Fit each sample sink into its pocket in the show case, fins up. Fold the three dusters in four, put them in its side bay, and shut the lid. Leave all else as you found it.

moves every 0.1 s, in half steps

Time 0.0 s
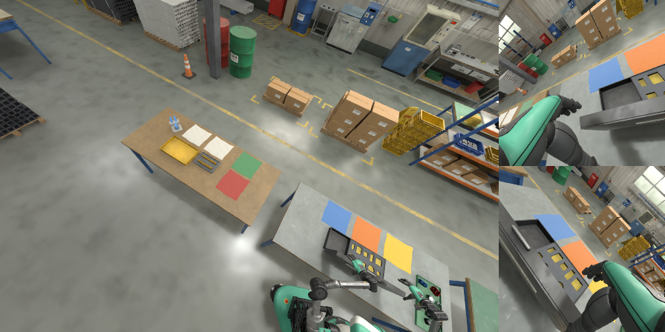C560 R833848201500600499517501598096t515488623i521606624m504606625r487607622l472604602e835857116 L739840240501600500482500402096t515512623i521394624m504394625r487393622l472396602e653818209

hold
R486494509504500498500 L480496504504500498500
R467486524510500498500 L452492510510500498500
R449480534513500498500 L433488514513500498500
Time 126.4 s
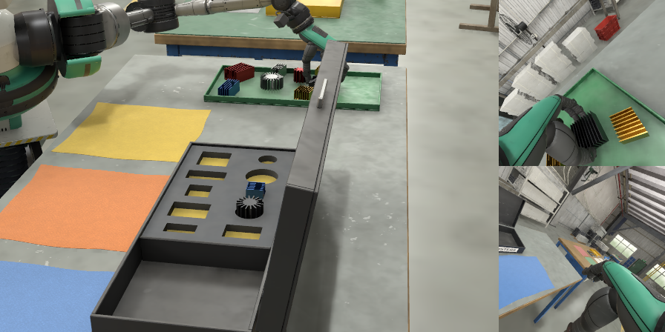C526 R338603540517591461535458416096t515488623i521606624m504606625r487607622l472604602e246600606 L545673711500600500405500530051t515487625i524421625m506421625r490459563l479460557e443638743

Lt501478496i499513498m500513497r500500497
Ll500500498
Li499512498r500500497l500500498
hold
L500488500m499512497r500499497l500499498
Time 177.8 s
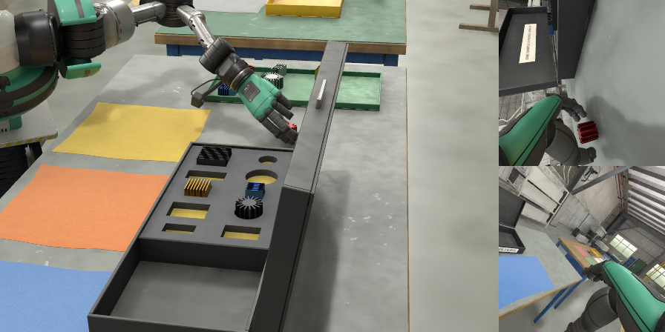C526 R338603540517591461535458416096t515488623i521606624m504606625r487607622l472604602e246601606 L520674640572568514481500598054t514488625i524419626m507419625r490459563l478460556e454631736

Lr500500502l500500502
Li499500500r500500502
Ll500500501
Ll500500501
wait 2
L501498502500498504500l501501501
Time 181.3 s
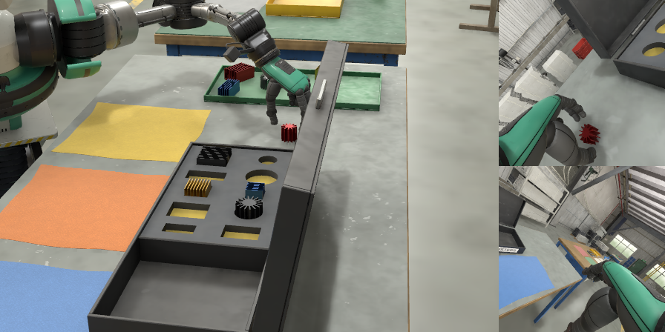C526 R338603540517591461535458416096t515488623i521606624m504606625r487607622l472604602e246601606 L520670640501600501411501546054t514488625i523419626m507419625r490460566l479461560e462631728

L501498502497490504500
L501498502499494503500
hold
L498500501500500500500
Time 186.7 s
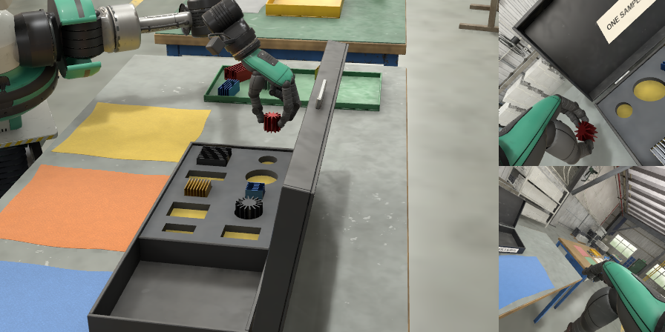C526 R338603540517591461535458416096t515488623i521606624m504606625r487607622l472604602e246601606 L511655610500600500405500530027t515476624i524434626m506434625r490458556l478458551e477629702

L491500433498494501500
L491500431497494499500t502489498i498508498m501504498r500499500
L492506439499496498500e510496444
L493514450
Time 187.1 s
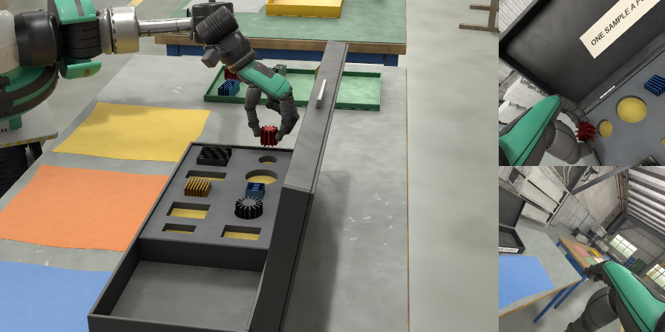C526 R338603540517591461535458416096t515488623i521606624m504606625r487607622l472604602e246601606 L509656596500600499404500526028t515476624i524434626m507434625r490457556l478458551e480629687

L498516463
L499518476
L501512488
hold
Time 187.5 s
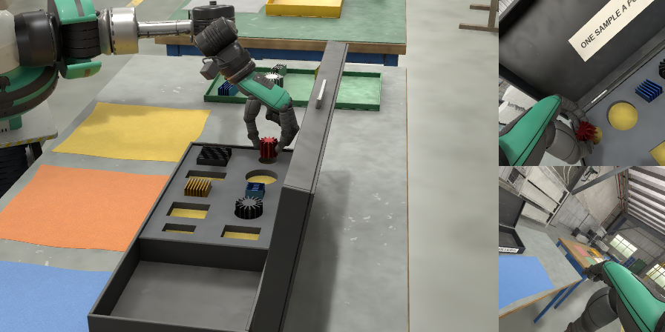C526 R338603540517591461535458416096t515488623i521606624m504606625r487607622l472604602e246601606 L509659591500600499404500527028t515476624i524434626m507434625r490457556l478458551e481629682

L500500500
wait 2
L498502501
L497504499497500499500
L496506497
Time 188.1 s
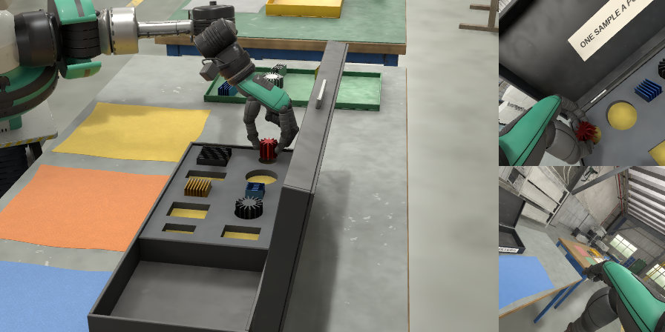C526 R338603540517591461535458416096t515488623i521606624m504606625r487607622l472604602e246601606 L508660591500600498404501527028t515476624i524434626m507434625r490457556l478458551e481630683

L499506498
L499504498
L500504500
L498504501
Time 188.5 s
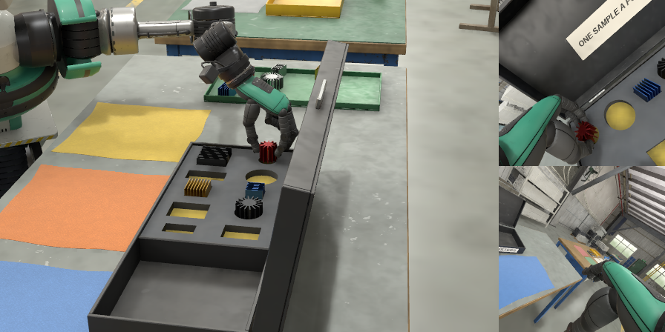C526 R338603540517591461535458416096t515488623i521606624m504606625r487607622l472604602e246601606 L508661591501600498404501527028t515476624i524434626m507434625r490457556l478458551e481630683

L498504501
L500504500
L500506500
L501506502
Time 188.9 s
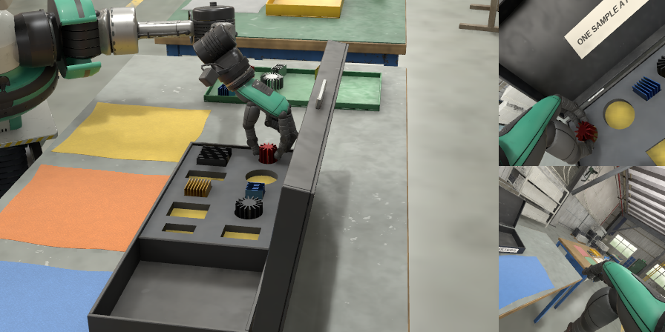C526 R338603540517591461535458416096t515488623i521606624m504606625r487607622l472604602e246601606 L508663591501600498404501527028t515476624i524434626m507434625r490457556l478458551e481630683

L501506502
L500504500
L500504500
hold
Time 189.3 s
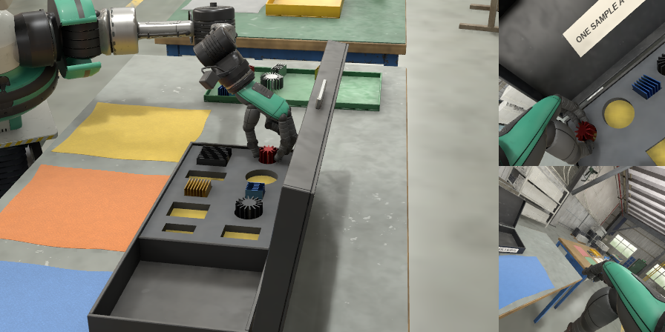C526 R338603540517591461535458416096t515488623i521606624m504606625r487607622l472604602e246601606 L508664591500600498404501527028t515476624i524434626m507434625r490457556l478458551e481630683

hold
L498500501t500489498m500503499
Lt500495499i499504499m500501500
Lt501500500i500499500m500499500
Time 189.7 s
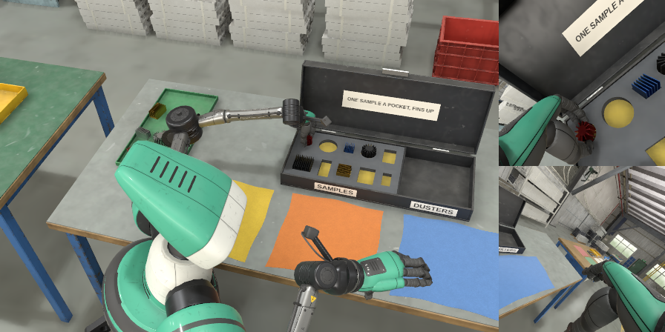C546 R558735393540591512587458524096t515488623i521606624m504606625r487607622l472604602e481733310 L530796568502600500461501408028t515477624i524434626m507434625r490457556l478458551e434762553

Lt501501500
Lt500502500i500498500m500499500
Lt500502500i500498500m500498500
Lt500504500i500497500m500497500
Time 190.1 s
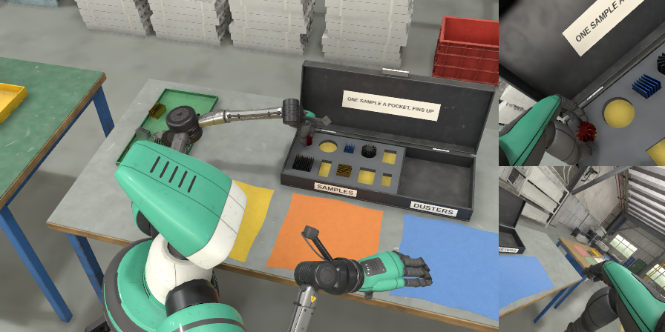C546 R558735393540591512587458524096t515488623i521606624m504606625r487607622l472604602e481733310 L530796568502600500461501408033t515479624i524431626m507432625r490457556l478458551e434762553

Lt500508500i500492500m500492500r500500503l501502502
Lr500501504l500502505
Lt500503500r500504505l500502505
Lr500502505
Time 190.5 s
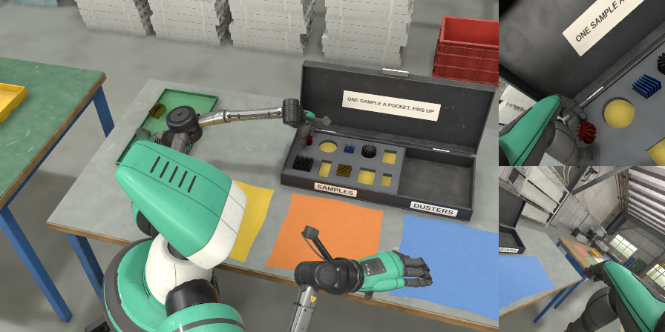C546 R558735393540591512587458524096t515488623i521606624m504606625r487607622l472604602e481733310 L530796568502600500461501408047t515485624i524423626m507424625r490460561l478461556e434762553

Lt500499500r500499504
Lr500499503l501500502
hold
Lr500501501
Lr500501501l500500502
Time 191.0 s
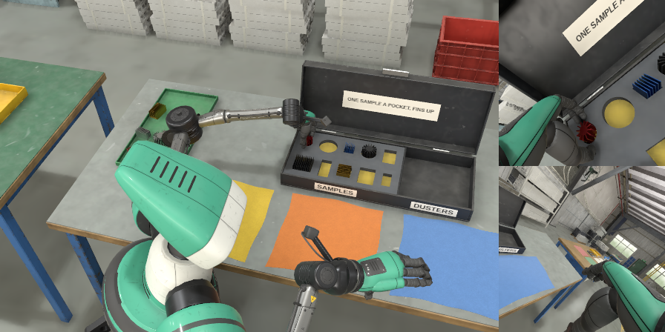C546 R558735393540591512587458524096t515488623i521606624m504606625r487607622l472604602e481733310 L530796568502600500461501408046t515485624i524423626m507424625r490459565l479461558e434762553

L500488500
L500468500
L494450502t500499500
L482440502t500498500
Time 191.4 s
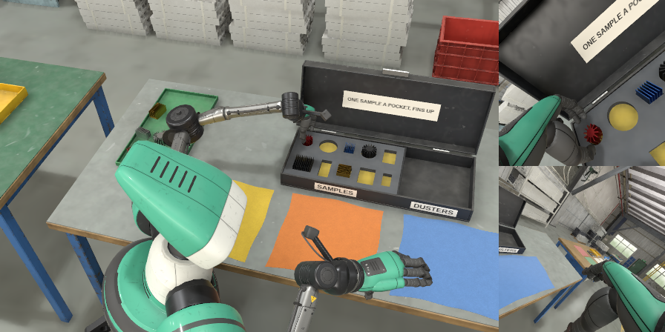C546 R558735393540591512587458524096t515488623i521606624m504606625r487607622l472604602e482733310 L529789569502600500461501408046t515484624i524423626m507424625r490460566l479461560e435762553

L461450507498504501500
L436472511498506501500
L417486516500508500500
L410492516500508500500
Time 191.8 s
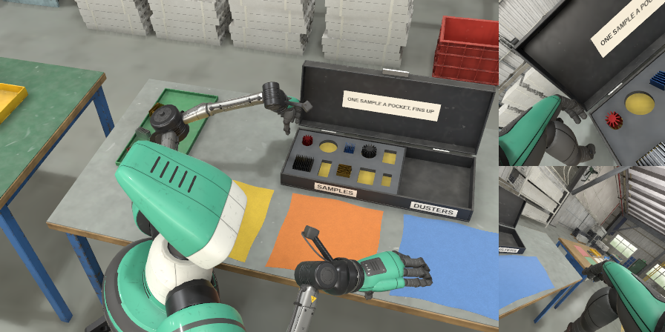C546 R558735394540591512587458524096t515488623i521606624m504606625r487607622l472604602e482733310 L514783571502600500457501410044t515483624i524423626m507424625r490460566l479461560e424761553

L410494516499508503500
L412494515499510503500
L412494515498510501500e417510476
L412494515498508501500
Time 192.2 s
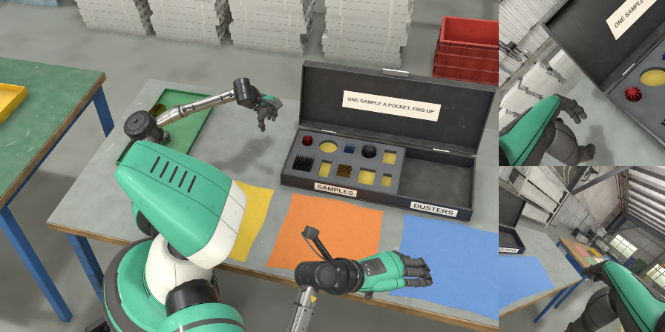C546 R558734393540591512587458524096t515488623i521606624m504606625r487607622l472604602e481733310 L495782575501600500451501413044t515483624i524423626m507424625r490460566l479461560e404762548

L418496514498508501500
L425496514499508503500
L440496511
L457496507500504500500
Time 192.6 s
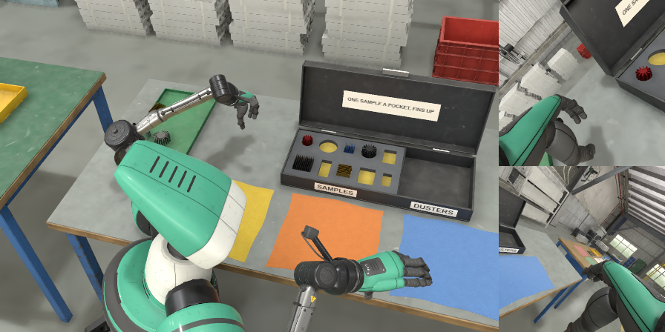C546 R558735393540591512587458524096t515488623i521606624m504606625r487607622l472604602e481732310 L481781577500600500447500415044t515483624i524423626m507424625r490460566l479461560e390764542

L476498504
hold
L498500501
hold
hold
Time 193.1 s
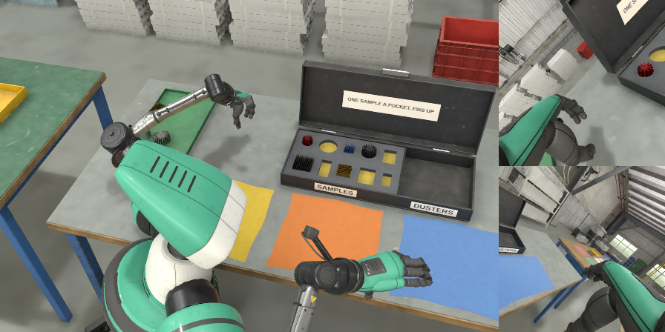C546 R558735393540591512587458524096t515488623i521606624m504606625r487607622l472604602e481732310 L478781578501600500446500416044t515483624i524423626m507424625r490460566l479461560e388765540

B503497505
B511491517
B521483534
B529476547
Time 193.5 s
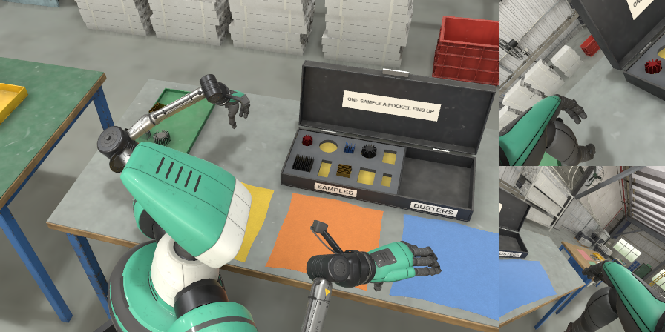C546 R566734400540591514585457530096t515488623i521606624m504606625r487607622l472604602e492732311 L474781579501600500452500412044t515483624i524423626m507424625r490460566l479461560e387765536

B534472554
B535472555
B531475550
B524481539
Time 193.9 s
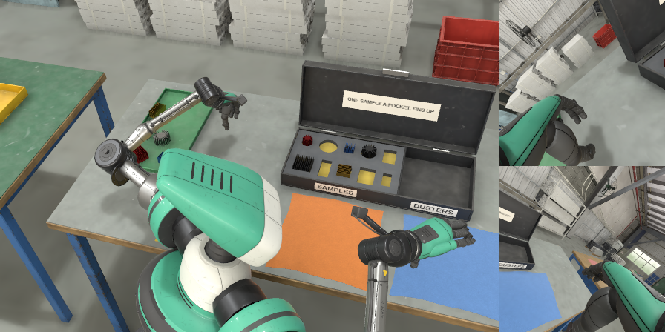C546 R586735416537591520580458543096t515488623i521606624m504606625r487607622l472604602e526732317 L467781578500600500467500406044t515483624i524423626m507424625r490460566l479461560e386765522

B515488524
hold
hold
hold
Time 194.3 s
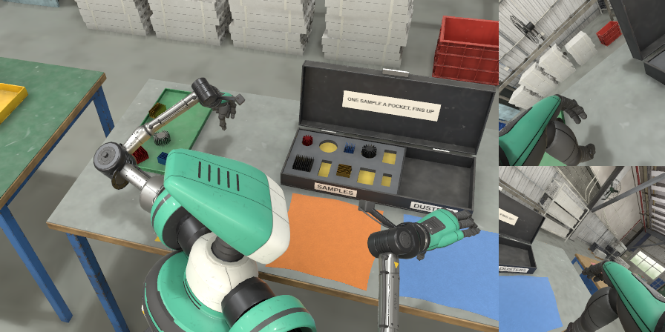C546 R588734419536591521579458545096t515488623i521606624m504606625r487607622l472604602e535732320 L465781578501600500469500405044t515483624i524423626m507424625r490460566l479461560e386765518

hold
hold
hold
hold
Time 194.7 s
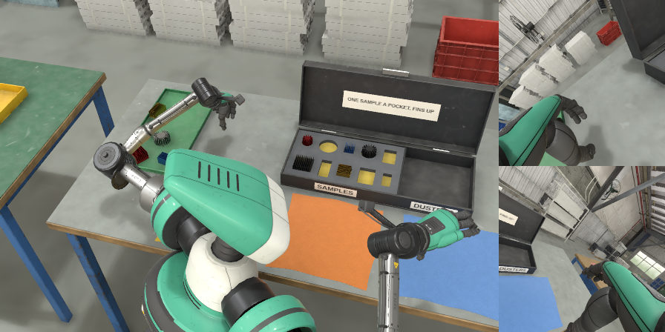C546 R588735419536591521579458545096t515488623i521606624m504606625r487607622l472604602e534732319 L465781578500600500469500405044t515483624i524423626m507424625r490460566l479461560e386765518

hold
hold
hold
L483502511500502500500t500504500i500496499m500495500
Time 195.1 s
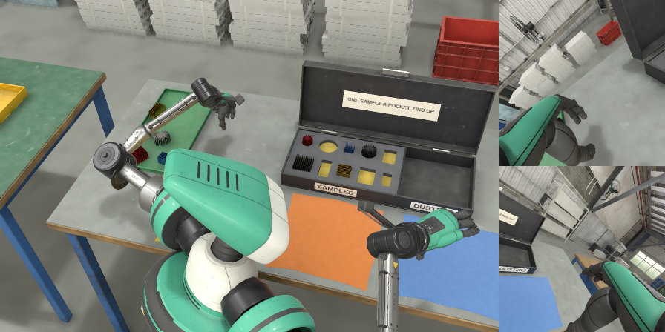C546 R588735419536591521579458545096t515488623i521606624m504606625r487607622l472604602e535732319 L465781578500600500469500405045t515483624i524423626m507424625r490460566l479461560e386765518

L465504523t500510500i500491499m500490500
L444506539500504500500t500513500i500487500m500487500
L429508549500506500500
L423510554500508500500e487510480
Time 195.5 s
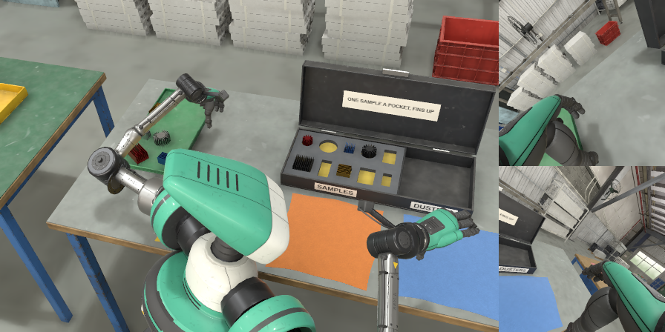C546 R588735419536591521579458545096t515488623i521606624m504606625r487607622l472604602e535732319 L452782587500600500466500406071t515496625i524410626m507411625r490460566l479461560e383765514

L421508555500506500500e490512485
L423508554500506500500e493510490
L423508554500506500500e497506495
L423510554501506502500
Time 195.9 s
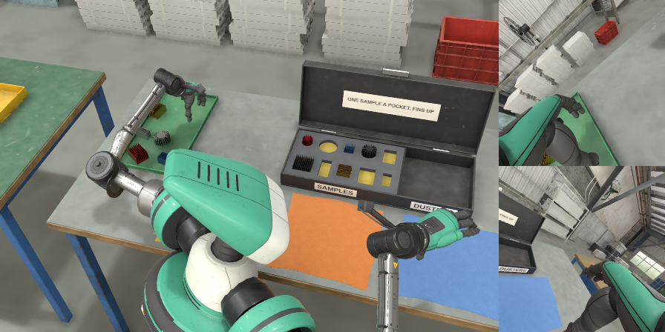C546 R588735419536591521579458545096t515488623i521606624m504606625r487607622l472604602e535733320 L435784599501600499461499408072t515497624i524410626m507410625r490460566l479461560e382767512

L426508554503506501500
L426508554501506502500
L424510552500506500500
L423508554500506500500
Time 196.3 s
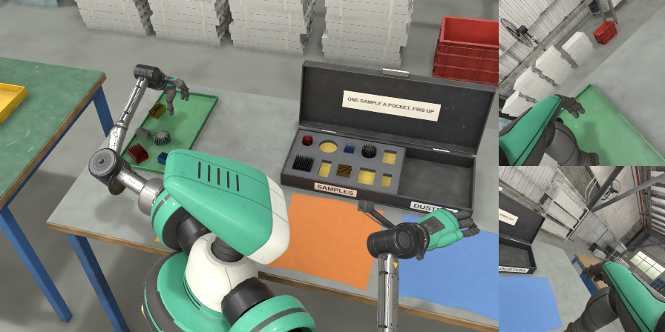C546 R588735419536591521579458545096t515488623i521606624m504606625r487607622l472604602e535733320 L419786611501600499457500410072t515497624i524410626m507410625r490460566l479461560e383767514

L423508554501508502500
L423508554501508502500
L427510553503506501500
L439520545
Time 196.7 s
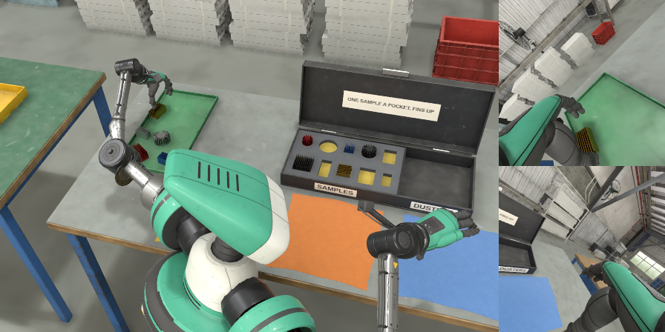C546 R588735419536591521579458545096t515488623i521606624m504606625r487607622l472604602e535733320 L403789623501600500452500412072t515497624i524410626m507410625r490460566l479461560e390765522

L452530536501502502500
L467530527
L481524518
L489512509
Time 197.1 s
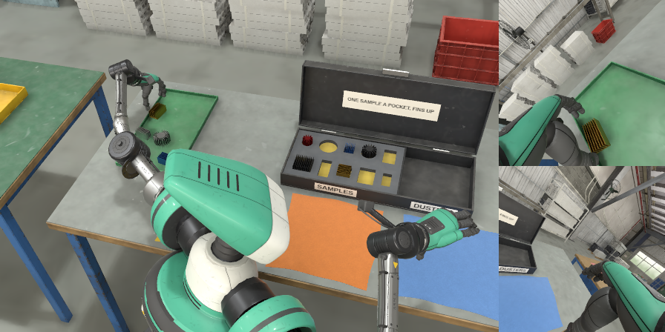C546 R588735419536591521579458545096t515488623i521606624m504606625r487607622l472604602e535733320 L397794627500600500451500413072t515497624i524410626m507410625r490460566l479461560e396763528

hold
hold
hold
L500500500
L500504500
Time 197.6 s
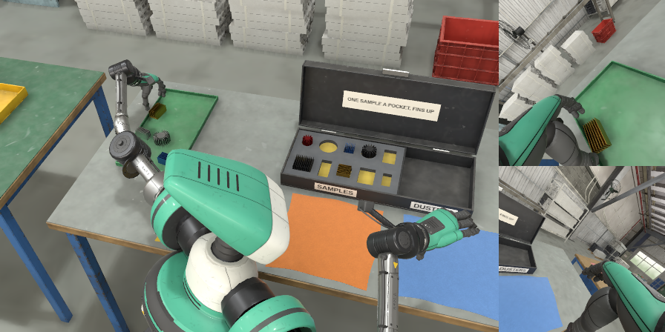C546 R588735419536591521579458545096t515488623i521606624m504606625r487607622l472604602e535733320 L396795628500600500452500413072t515497624i524410626m507410625r490460566l479461560e397763528

L500508500
L500510500
L500512500
L501512502
